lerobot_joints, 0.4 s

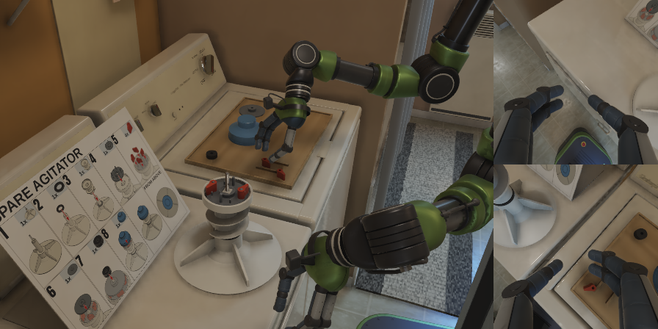R joints -18 9 96 44 -94 64, 546 33 131, 41 27 -87, 65 -76 7, 37, tips 0 -28 145, 12 26 146, -12 26 146. L joints 57 -5 113 47 -93 69, 400 520 137, 39 31 -87, 62 -79 0, 36, tips 0 27 146, 12 -26 147, -12 -26 147. Torso joints 812. Base. Camera 341 1038 776, 21 -80 -56, -97 -26 1
{"right_j1.pos": -18.3, "right_j2.pos": 9.5, "right_j3.pos": 95.9, "right_j4.pos": 44.2, "right_j5.pos": -93.7, "right_j6.pos": 63.8, "right_grip.pos": 29, "right_thumb_x.pos": 0.0, "right_thumb_y.pos": -27.9, "right_thumb_z.pos": 145.3, "right_index_x.pos": 11.5, "right_index_y.pos": 26.5, "right_index_z.pos": 146.5, "right_middle_x.pos": -11.5, "right_middle_y.pos": 26.0, "right_middle_z.pos": 146.5, "left_j1.pos": 56.8, "left_j2.pos": -5.2, "left_j3.pos": 113.0, "left_j4.pos": 47.2, "left_j5.pos": -93.1, "left_j6.pos": 69.2, "left_grip.pos": 28, "left_thumb_x.pos": 0.0, "left_thumb_y.pos": 26.9, "left_thumb_z.pos": 145.6, "left_index_x.pos": 11.5, "left_index_y.pos": -26.0, "left_index_z.pos": 146.6, "left_middle_x.pos": -11.5, "left_middle_y.pos": -26.0, "left_middle_z.pos": 146.6, "t1.pos": 811.8, "forward.pos": 0.0, "left.pos": 0.0, "turn_left.pos": 0.0}

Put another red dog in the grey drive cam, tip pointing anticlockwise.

{"right_j1.pos": -10.5, "right_j2.pos": 5.4, "right_j3.pos": 93.7, "right_j4.pos": 41.9, "right_j5.pos": -103.3, "right_j6.pos": 42.0, "right_grip.pos": 29, "right_thumb_x.pos": 0.0, "right_thumb_y.pos": -27.9, "right_thumb_z.pos": 145.3, "right_index_x.pos": 11.5, "right_index_y.pos": 26.6, "right_index_z.pos": 146.4, "right_middle_x.pos": -11.5, "right_middle_y.pos": 26.1, "right_middle_z.pos": 146.4, "left_j1.pos": 56.8, "left_j2.pos": -5.2, "left_j3.pos": 113.0, "left_j4.pos": 47.2, "left_j5.pos": -93.0, "left_j6.pos": 69.2, "left_grip.pos": 29, "left_thumb_x.pos": 0.0, "left_thumb_y.pos": 27.6, "left_thumb_z.pos": 145.7, "left_index_x.pos": 11.5, "left_index_y.pos": -25.6, "left_index_z.pos": 146.1, "left_middle_x.pos": -11.5, "left_middle_y.pos": -25.6, "left_middle_z.pos": 146.1, "t1.pos": 811.9, "forward.pos": 0.2, "left.pos": 0.1, "turn_left.pos": 0.0}
